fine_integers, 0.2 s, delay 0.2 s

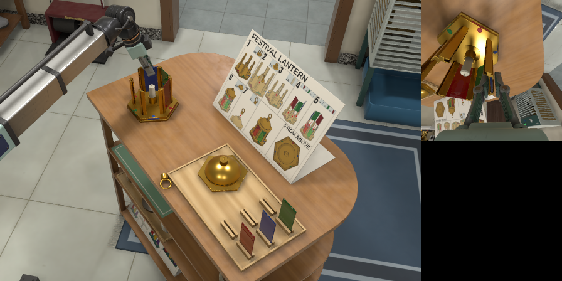R 812 -389 938, 9 -32 -94, 96 27 0, 12. Camera -423 -776 2028, 66 9 -75, 16 -99 2
81239,-38878,93847,17216,22787,-2941,1178

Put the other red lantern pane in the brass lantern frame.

81229,-38874,94973,17212,22792,-2923,1600
